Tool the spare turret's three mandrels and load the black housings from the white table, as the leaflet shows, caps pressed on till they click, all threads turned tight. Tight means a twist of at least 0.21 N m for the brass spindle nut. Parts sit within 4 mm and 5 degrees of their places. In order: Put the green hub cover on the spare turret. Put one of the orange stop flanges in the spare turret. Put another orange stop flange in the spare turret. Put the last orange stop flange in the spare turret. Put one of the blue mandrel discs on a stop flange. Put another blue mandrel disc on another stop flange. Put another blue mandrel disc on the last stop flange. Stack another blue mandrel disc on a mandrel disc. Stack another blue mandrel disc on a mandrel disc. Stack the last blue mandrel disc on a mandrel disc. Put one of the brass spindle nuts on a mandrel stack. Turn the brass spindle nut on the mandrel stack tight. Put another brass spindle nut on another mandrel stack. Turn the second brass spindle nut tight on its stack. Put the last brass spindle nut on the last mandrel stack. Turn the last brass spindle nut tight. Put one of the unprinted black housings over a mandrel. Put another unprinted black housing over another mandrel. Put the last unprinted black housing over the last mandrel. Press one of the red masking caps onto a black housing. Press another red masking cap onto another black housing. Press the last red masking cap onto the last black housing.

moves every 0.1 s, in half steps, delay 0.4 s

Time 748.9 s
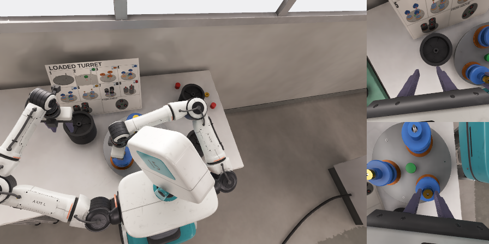C562 R484763329500600500503500400042e553693358 L421749347499600500600500508057e400700277

R500502500500394500500
R500500500500394500500
R500500500500394500500
R500500500500394500500
R501502498501394498500
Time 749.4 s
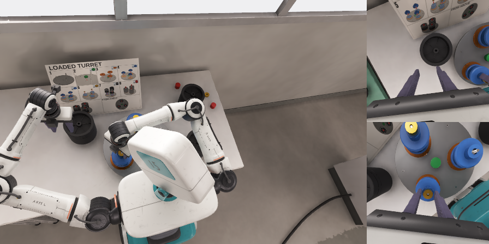C562 R484763329500600500586500450042e552698360 L421749348499600500600500508057e400701278

R500500500500394500500
R500500500500394500500
R500500500500400500500
R500500500500438500500
R500500500500478500500
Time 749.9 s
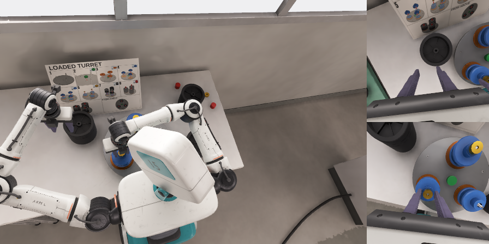C562 R484763329500600500589500546042e551704362 L421749348499600500600501508057e400701278

hold
R500500500500500500477
hold
hold
hold
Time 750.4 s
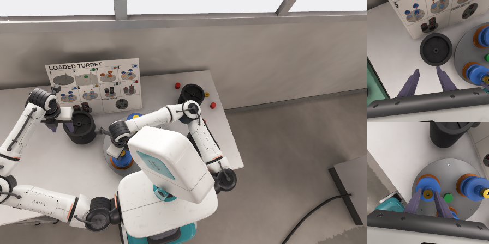C562 R484763329500600500540500592042e551707362 L421749347499600500600501508057e400701278

hold
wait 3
R500500500500546500500
R500500500500592500500
R500500500500608500500
R500500500501608498500
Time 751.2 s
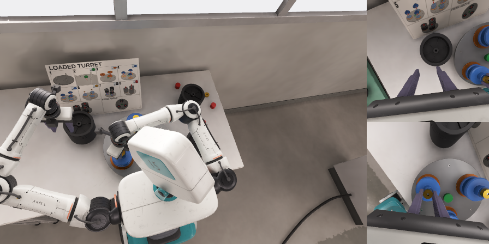C562 R484763329500600500540500592030e551707362 L421749347499600500600501508057e400701278

R500500500501608498500e502476494
R500500500500608500500
R500500500500608500500
R500500500500608500500
R500500500500608500500
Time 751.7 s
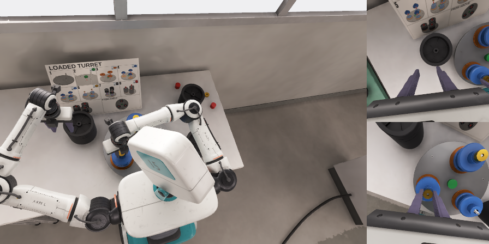C562 R484763329500600500592500540030e551704362 L421749347499600500600501508057e400701278

R500500500500608500500
R500500500500608500500
R498500499500608500500
R498500499500608500500
R498500499500608500500
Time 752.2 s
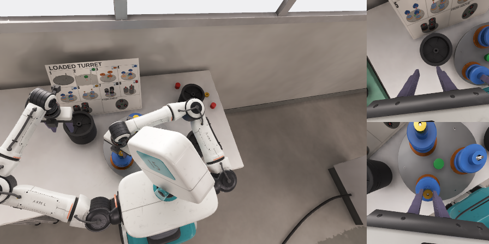C562 R484763329500600500582500443030e552698360 L421749347499600500600501508057e400701278

R500500500500608500500e503468486
R500500500500608500500
R498500499500608500500
R498500499500608500500
R498500499500608500500
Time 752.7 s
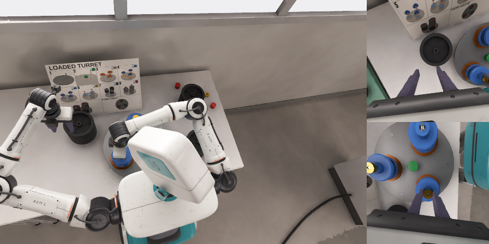C562 R484763329500600500494500400030e553692358 L421749347499600500600501508057e401701278

R500500500500608500500
R500500500500608500500
R500500500500600500500
R500500500500564500500
R500500500500524500500
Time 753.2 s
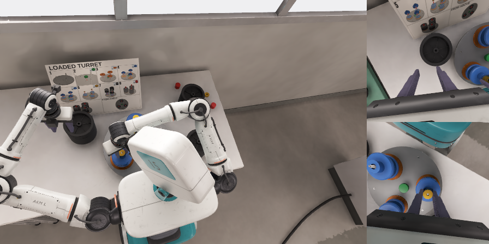C562 R484763329500600500412500453030e554684354 L421749348499600500600501508057e401701278

hold
hold
R500500500500544500500
R500500500500578500518
R500500500500558500500
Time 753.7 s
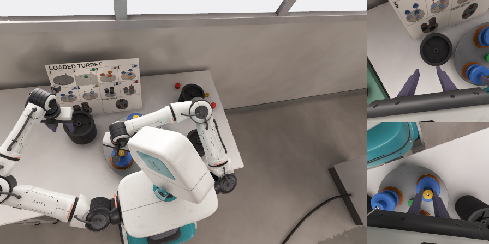C562 R484763329500600500402500519030e554679350 L421749347499600500600501508057e400701278

R499500502500524500500
hold
R500500500
hold
hold
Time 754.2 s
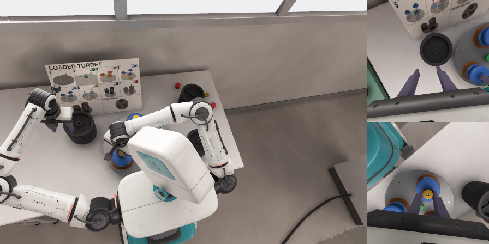C562 R484763329500600500415500552031e554676348 L421749347499600500600500508057e400701278

hold
R504484506500494500500
R514470514500488500506
R536468535500470500500
R560476556500452500500
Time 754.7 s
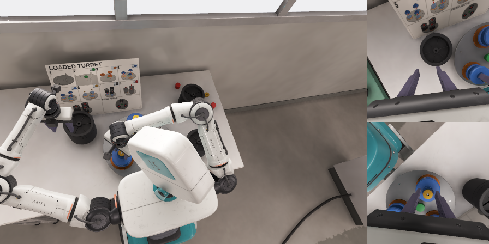C562 R484763329500600500416500555048e554675347 L421749347499600500600501508057e400701278

R573486569500442500500
R577494575500438500500
R577496575501436498500
R577496575501436498500
R577496575501436498500e583524524
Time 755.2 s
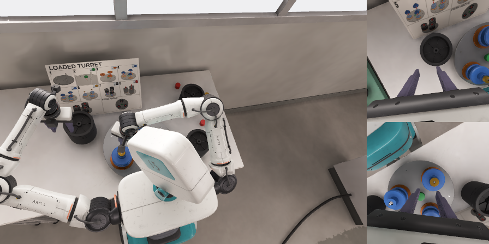C562 R493757339499600500405499530054e564675353 L421749347500600500600500509057e400701278

R577496573501436498500
R577496573501436498500
R577496575500436500500
R579496576500434500500
R579496576501434498500
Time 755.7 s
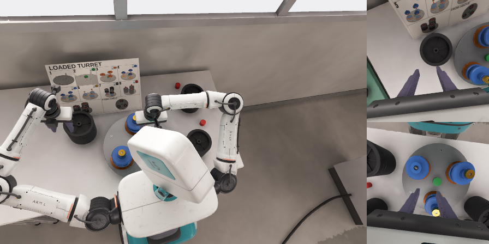C562 R514755359500600500404500470054e587682363 L421749348500600500600500508057e400701277

R577496575503436499500
R577496573503436499500
R577494573501436498500e544518491
R577496575501436498500e538516490
R577496575500436500500e535520492
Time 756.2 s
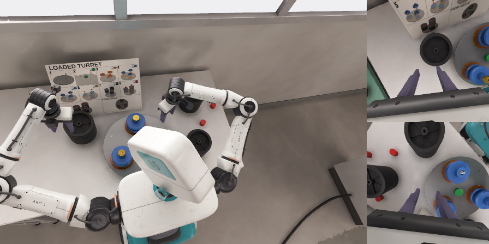C562 R536754380500600500439499421054e608691365 L421749347500600500600500508057e400701277

R577496575500434500500e528518493
R577498575503434499500
R577502575503436499500
R577506575501436498500
R577510573501434498500
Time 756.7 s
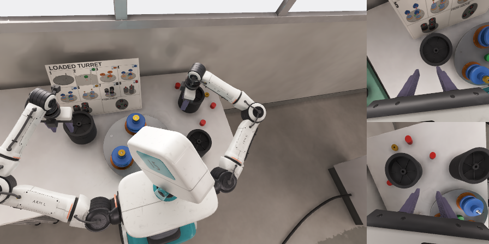C562 R557753401499600499495499400054e620698363 L421749347500600500600500509057e400701277

R575516574503436499500
R573524574502438501500
R570536571502438501500
R567548567503442499500
R561562561503448497500
